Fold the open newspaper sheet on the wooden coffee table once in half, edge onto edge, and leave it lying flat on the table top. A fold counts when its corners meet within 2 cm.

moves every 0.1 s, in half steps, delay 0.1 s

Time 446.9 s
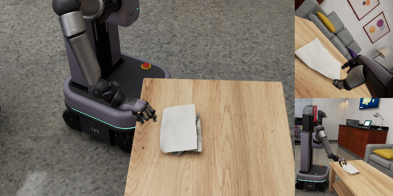C542 R486795549540591488587458474024t513513605i513564605m505536562r492534555e427702591

R530428500t500504500e572444540
R526440500t500505500e558458536
R520454499t500503499i500497499r501500500e544470527
R512472501t500507499i500493499m500500498r501500498e527484516
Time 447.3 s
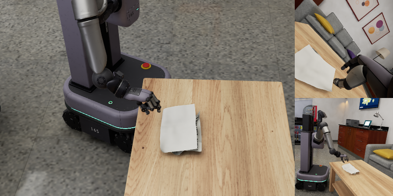C542 R490785549540591488587458474017t513518605i513559605m505536562r491534556e437694597

Rt500502500i500498500m500501500r501500500
Rt500505499i500495499m500500499r500500499
Rt500497501i500504501m500500501r500500501
R500498500t500497500
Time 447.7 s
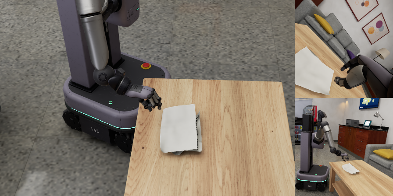C542 R491783549540591488587458474011t513522604i513555605m505536561r492534555e439693598

hold
R502498502498498500500
R506498508498494500500
R515498521498486502500
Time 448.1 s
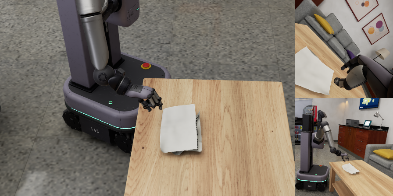C542 R491783549540591488587458475017t513519604i513560606m505536562r492534555e439693598

R528498536498474504500
R539498552496462506500
R546500571496448508500
R551504591495436510500
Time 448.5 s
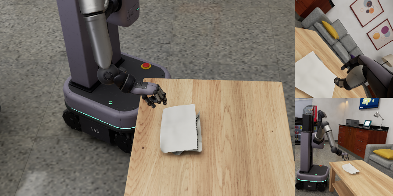C542 R496783557540591493591460493017t513519604i513560606m505536562r492534555e442692598

R548508609495424514500e536498506
R543512625495412516500e540498508
R528516636495402520500e544500509
R512522641495394524500e551502511
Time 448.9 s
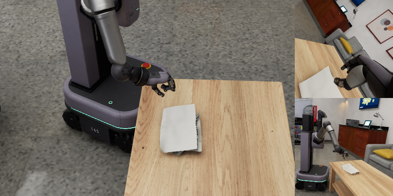C542 R503785576532595507587468536017t513519604i513560606m505536562r492534555e449692600

R492526642496386528500e557504513
R472528635496380534500e561506516
R453530619496376538500e563508518
R438526597494374542500e565510520
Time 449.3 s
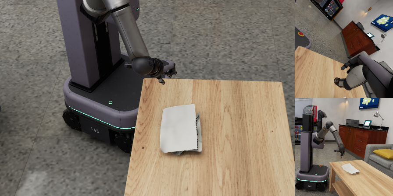C542 R499790599506598517551482584017t513519604i513560606m505536562r492534555e458692602

R430524570489374543500e565512522
R429518542485374545500e565514524
R437512516483376545500e563516526
R452506493479378543500e561518526
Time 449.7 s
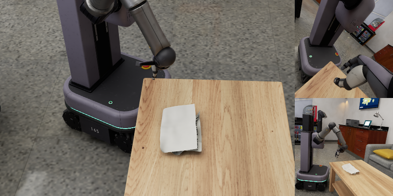C542 R487794607473596503486493599017t513519604i513560606m505536562r492534555e468694606

R471502474476384541500e559520526
R492498461472390536500e555520525
R513494457470396530500e550520527
R533492456471404524500e544520527
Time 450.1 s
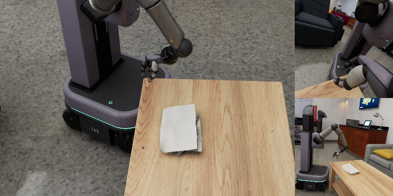C542 R483794601463587468430497572017t513519604i513560606m505536562r492534555e477698610

R546490461471412518500e541518524
R556490469473422514500e535518522
R557488477475432511500e531516520
R555490485480444507500e525514518
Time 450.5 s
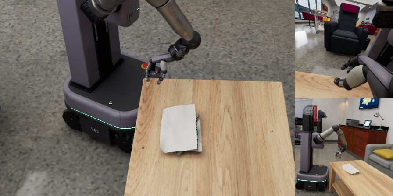C542 R492792595476577441406497533017t513519604i513560606m505536562r492534555e483701614

R549492491482456503500e519510513
R538494494486468501500e513508511
R526496498492478500500e508504506
hold
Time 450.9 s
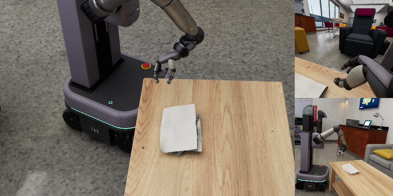C542 R499791593489571431401497513017t513519604i513560606m505536562r492534555e486702616

hold
R502498502
hold
hold
R500510498
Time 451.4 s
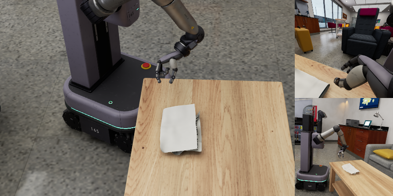C542 R500790593491571430401497510017t513519604i513560606m505536562r492534555e486702616

R498522494
R499542490498500500500
R499554488
R497564486
